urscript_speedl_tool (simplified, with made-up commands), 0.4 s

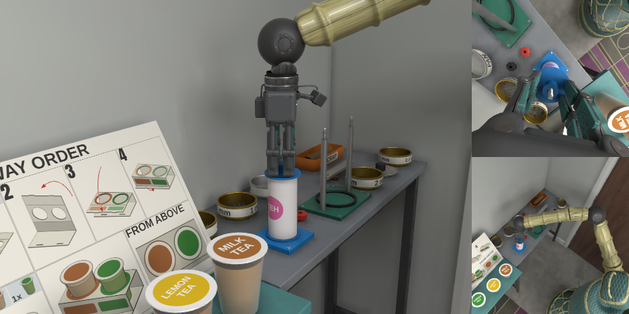R 79 292 852, 0 100 0, -15 0 -99, 45. Camera 462, -1 31 95, 100 4 0

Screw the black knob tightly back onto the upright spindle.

speedl(in_tool([-0.003, -0.014, -0.099, 0.00, 0.00, 0.00]), a=5)
rq_move(152)
